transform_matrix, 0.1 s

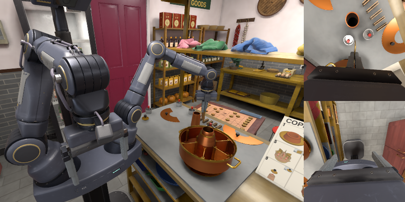R 375 -39 1172, 0 0 -100, 0 -100 0, 110. L 217 629 1050, 0 1 -100, 69 72 0, 2. Base. Camera 664 -105 1458, -73 56 -40, 61 79 -1
right matrix: 1.000 0.000 0.000 0.375 0.000 -1.000 -0.002 -0.039 0.000 0.002 -1.000 1.172; gripper: 0.110
left matrix: -0.719 0.695 -0.001 0.217 0.695 0.719 0.006 0.629 0.005 0.004 -1.000 1.050; gripper: 0.002
base: 0.000 0.000 0.000

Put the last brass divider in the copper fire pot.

right matrix: 1.000 0.000 0.001 0.375 0.000 -1.000 0.000 -0.039 0.001 0.000 -1.000 1.172
left matrix: -0.824 0.566 -0.001 0.229 0.566 0.824 0.000 0.592 0.000 0.000 -1.000 1.072; gripper: 0.000
